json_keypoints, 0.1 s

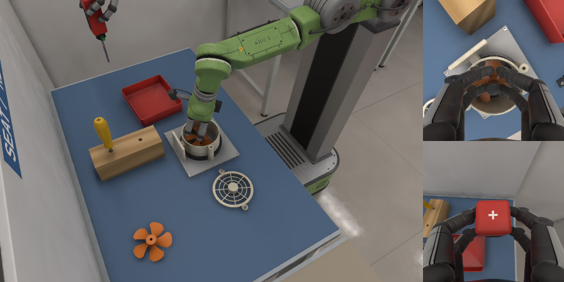R 724 -219 297, 70 6 -71, 8 -100 0, 35, tips 18 -26 146, 18 25 146, -18 25 146, -18 -26 146. L 587 133 70, 16 -13 -98, -60 -80 0, 1, tips 18 11 143, 18 -6 142, -18 -18 145, -18 18 146. Base. Camera 819 655 747, -30 -54 -79, -88 48 1
{"right": {"points": [639.7, -225.6, 381.9, 721.6, -191.4, 296.6, 726.3, -246.2, 296.8], "thumb": [18.4, -25.6, 145.7], "index": [18.4, 25.4, 145.6], "middle": [-18.4, 25.2, 145.6], "ring": [-18.4, -25.9, 145.8]}, "left": {"points": [567.5, 148.2, 187.3, 580.8, 124.4, 70.0, 593.6, 141.5, 69.9], "thumb": [18.2, 11.0, 143.1], "index": [18.4, -6.4, 141.9], "middle": [-18.4, -17.8, 145.5], "ring": [-18.4, 17.8, 145.7]}, "base": [0.0, 0.0, 0.000]}

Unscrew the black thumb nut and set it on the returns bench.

{"right": {"points": [639.4, -225.3, 382.9, 721.9, -198.5, 297.6, 725.3, -238.6, 297.8], "thumb": [18.4, 4.4, 131.7], "index": [19.4, -16.6, 123.6], "middle": [-17.4, -15.8, 124.5], "ring": [-17.4, 15.2, 125.8]}, "left": {"points": [566.6, 148.2, 193.5, 580.6, 125.1, 76.1, 592.8, 142.0, 76.1], "thumb": [18.2, 10.8, 143.1], "index": [18.4, -6.5, 141.9], "middle": [-18.4, -6.9, 141.6], "ring": [-18.4, 6.0, 141.5]}, "base": [-0.1, 0.2, 0.000]}
